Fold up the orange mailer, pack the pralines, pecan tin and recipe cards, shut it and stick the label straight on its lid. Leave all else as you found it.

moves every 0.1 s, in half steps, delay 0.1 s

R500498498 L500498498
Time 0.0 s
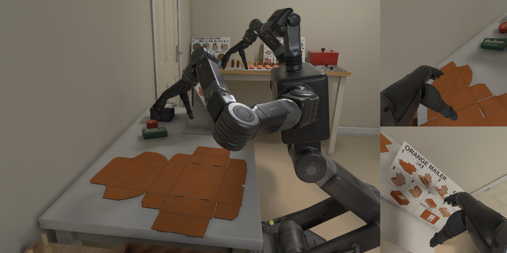C520 R560562639500600500401500516096t515488623i521606624m504606625r487607622l472604602e639561665 L488581499500600500599500484096t515512623i521394624m504394625r487393622l472396602e530564424

B498502500
B494508500
B488516500
B481525500
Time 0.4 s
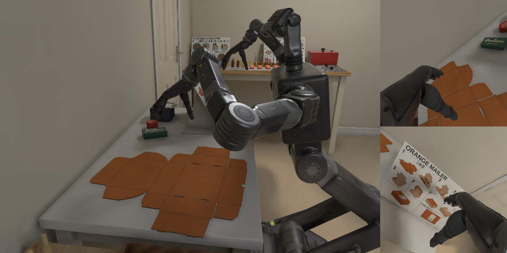C520 R562563637500600499401500516096t515488623i521606624m504606625r487607622l472604602e641561662 L489581496500600500599500484096t515512623i521394624m504394625r487393622l472396602e532564421

B475533501
B469540501
B465545500
B462550500
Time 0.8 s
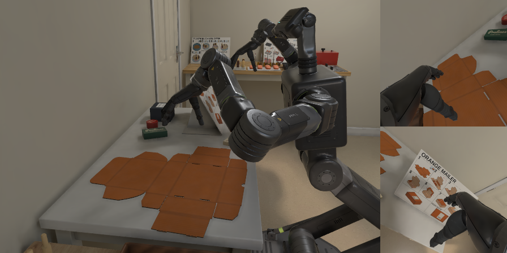C520 R571562618500600500401500516096t515488623i521606624m504606625r487607622l472604602e650561644 L499581478500600500599500484096t515512623i521394624m504394625r487393622l472396602e542564403

B460553500
B457556501
B456557501
B456557501
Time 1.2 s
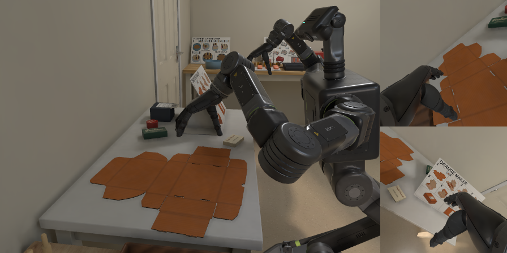C520 R585562593500600500401500516096t515488623i521606624m504606625r487607622l472604602e663561619 L513581453500600500599500484096t515512623i521394624m504394625r487393622l472396602e555564378

B458555500
L500500502 B460553500
B464548501
B467543501
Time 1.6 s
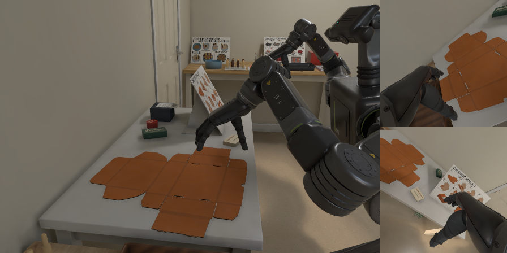C520 R598562569500600500401500516096t515488623i521606624m504606625r487607622l472604602e676561595 L526581428500600500599500484096t515512623i521394624m504394625r487393622l472396602e568564354

B472536500
B478528500
B484521500
B490513500
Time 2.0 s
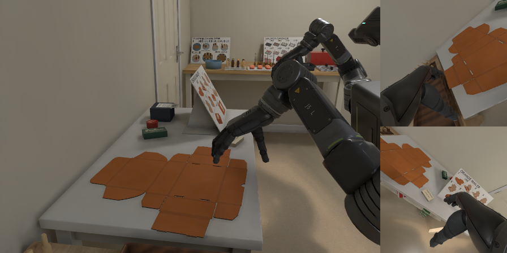C520 R606562554500600500401500516096t515488623i521606624m504606625r487607622l472604602e684561581 L534581414500600500599500484096t515512623i521394624m504394625r487393622l472396602e576564340

hold
hold
hold
hold
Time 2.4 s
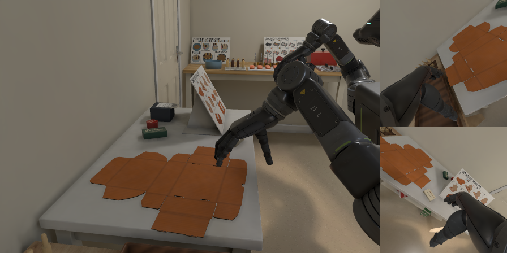C520 R606562554500600500401500516096t515488623i521606624m504606625r487607622l472604602e685561580 L534581413500600500599500484096t515512623i521394624m504394625r487393622l472396602e576564338

hold
hold
hold
hold
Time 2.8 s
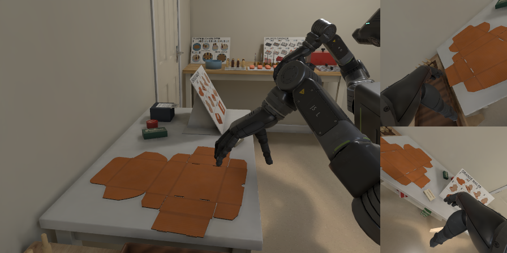C520 R606562554500600500401500516096t515488623i521606624m504606625r487607622l472604602e685561580 L534581413500600500599500484096t515512623i521394624m504394625r487393622l472396602e576564338

hold
R502490498e508488497 L502490498e497504506
R504472499e517466494 L504472499500500502500e494506513
R505454497500500502500e519446495 L504452499e493500521
R505444497e514438498 L502444498e495490523
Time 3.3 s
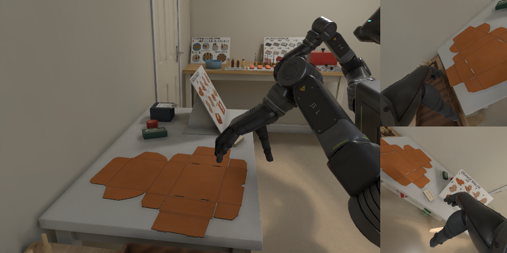C520 R606558554500600500401500516096t515488623i521606624m504606625r487607622l472604602e687556579 L535576413499600500599501484096t515512623i521394624m504394625r487393622l472396602e575565341

R500446498e508438499 L500446498e496486524
R498454500e508442499 L498458500e498490524
R494472499500500498500e515446496 L496474499500500498500e501498520
Re515464496 L496492499e500510516
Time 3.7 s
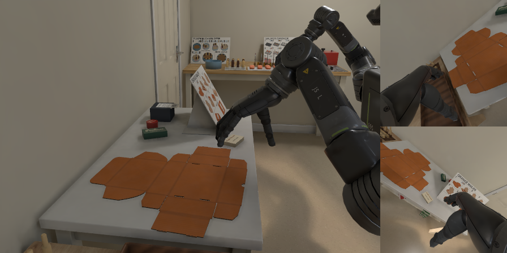C520 R606549554500600500401500516096t515488623i521606624m504606625r487607622l472604602e689545579 L535567413499600500599501484096t515512623i521394624m504394625r487393622l472396602e575563345

R496500499 Le499512510
hold
hold
R500496498
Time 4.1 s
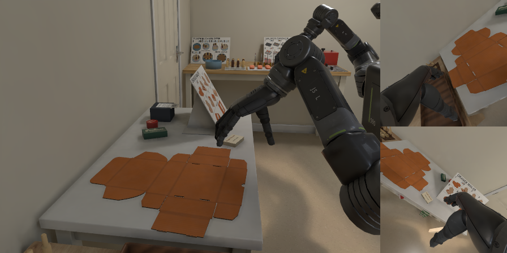C520 R606549554500600500401500516096t515488623i521606624m504606625r487607622l472604602e690543579 L534568413500600500599500484096t515512623i521394624m504394625r487393622l472396602e575564346

hold
E487506
E463516
E440526
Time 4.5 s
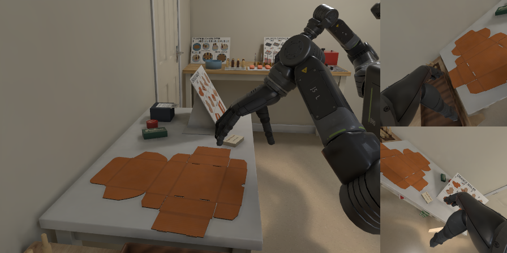C520 R606549554500600500401500516096t515488623i521606624m504606625r487607622l472604602e690543579 L534568413500600500599500484096t515512623i521394624m504394625r487393622l472396602e575564346

E432530
E447523
hold
hold
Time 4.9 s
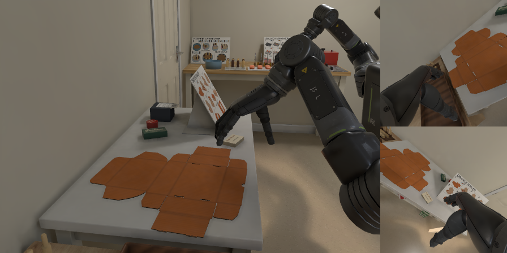C520 R606549554500600500401500516096t515488623i521606624m504606625r487607622l472604602e690543579 L534568413500600500599500484096t515512623i521394624m504394625r487393622l472396602e575564346

hold
hold
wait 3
R499498496
R495500491494500501500
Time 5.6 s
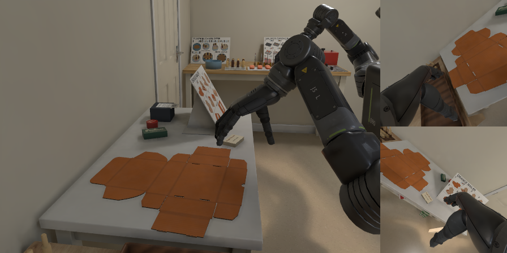C520 R606549554500600500401500516096t515488623i521606624m504606625r487607622l472604602e689543579 L534568413500600500599500484096t515512623i521394624m504394625r487393622l472396602e575564346

R489502479488500502500
R483504468480498503500
R477506455472498504500
R473506441462498504500
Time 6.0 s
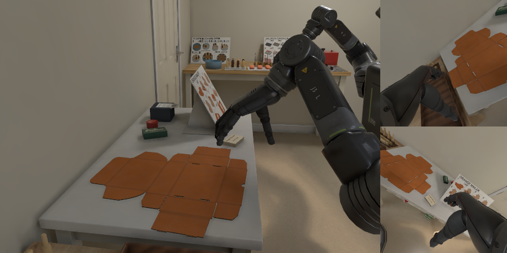C520 R603550548498599488401500515096t515488623i521606624m504606625r487607622l472604602e688544579 L534568413500600500599500484096t515512623i521394624m504394625r487393622l472396602e575564346

R469504430452500501500
R468500420443500500500
R467494412433504498500
R467486404424506493500
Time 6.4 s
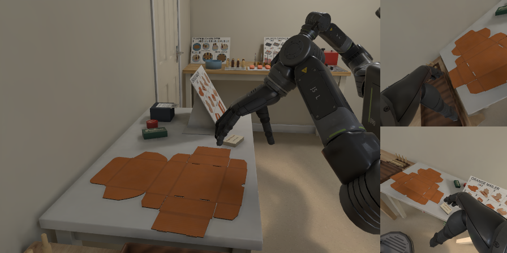C520 R597550532498589454401505514096t515488623i521606624m504606625r487607622l472604602e684545581 L534568413500600500599500484096t515512623i521394624m504394625r487393622l472396602e575564346

R467474402415508488500
R465462404406512482500
R463452413399516473500
R460444425391518464500
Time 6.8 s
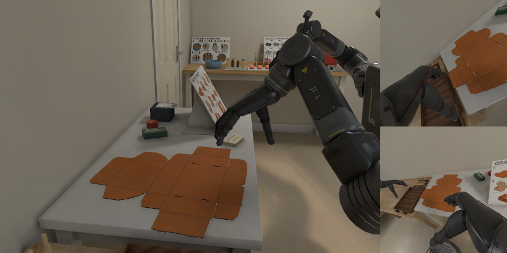C520 R590543513500547412404524513096t515488623i521606624m504606625r487607622l472604602e679547583 L534568413500600500599500484096t515512623i521394624m504394625r487393622l472396602e575564346

R453438440386520454500
R441436460380524443500
R431444482379524433500
R418458506375526424500
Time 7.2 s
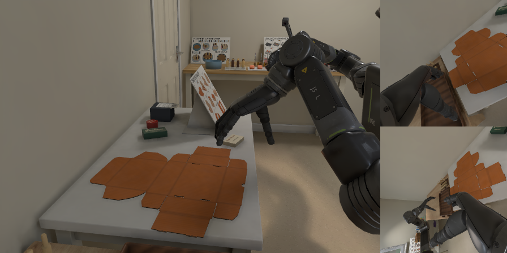C520 R579528504490473404420559492096t515488623i521606624m504606625r487607622l472604602e672550584 L534568413500600500599500484096t515512623i521394624m504394625r487393622l472396602e575564346

R407480528376528417500
R401498543375530412500
R403514553375530410500
R412522558376528413500
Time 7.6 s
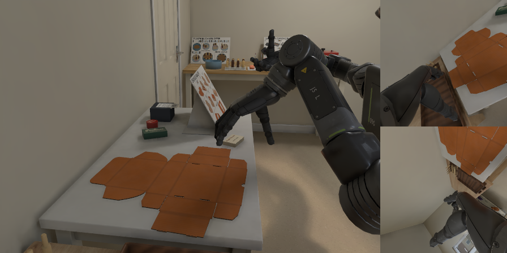C520 R559525513445429455453570446096t515488623i521606624m504606625r487607622l472604602e664555585 L534568413500600500599500484096t515512623i521394624m504394625r487393622l472396602e575564346

R425526556379526421500
R439528550382524427500
R451532540385524432500e455508499
R462538532385524434500
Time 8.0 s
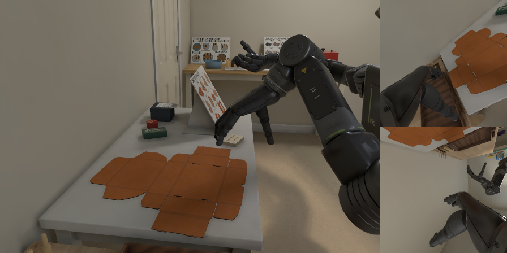C520 R544532526412456517468530410096t515488623i521606624m504606625r487607622l472604602e655558585 L534568413500600500599500484096t515512623i521394624m504394625r487393622l472396602e575564346

R473546520385524434500
R483558507387522434500e453506495
R495564493393524435500e450502493
R508564483402526438500e452498491
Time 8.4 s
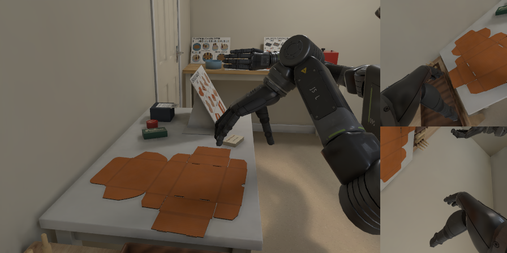C520 R540545529411520541455477414096t515488623i521606624m504606625r487607622l472604602e646559584 L534568413500600500599500484096t515512623i521394624m504394625r487393622l472396602e575565346

R518564473408528437500e452496489
R529562467416530440500e454494487
R537558464426532440500e456494488
R545552463439532444500e458494488
